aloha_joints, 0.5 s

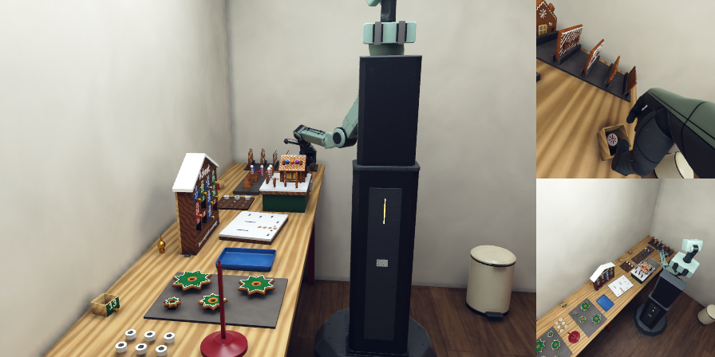R joints -43 30 62 -33 -74 64, 628 373 915, 0 0 -100, 95 -30 0, 22, tips 22 28 129, 23 85 130, 8 53 87, -14 48 77. Torso joints 789. Base. Camera -2010 190 1611, 95 15 -28, 15 -99 -2
[-0.745, 0.524, 1.082, -0.573, -1.297, 1.121, 0.19, 0.022, 0.028, 0.129, 0.023, 0.085, 0.130, 0.008, 0.053, 0.087, -0.014, 0.048, 0.077, 0.789, 0.000, 0.000, 0.000]

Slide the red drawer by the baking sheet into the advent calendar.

[-0.745, 0.524, 1.118, -0.568, -1.329, 1.101, 0.21, 0.023, 0.026, 0.133, 0.022, 0.089, 0.136, 0.008, 0.053, 0.089, -0.014, 0.048, 0.080, 0.789, 0.000, 0.000, 0.001]
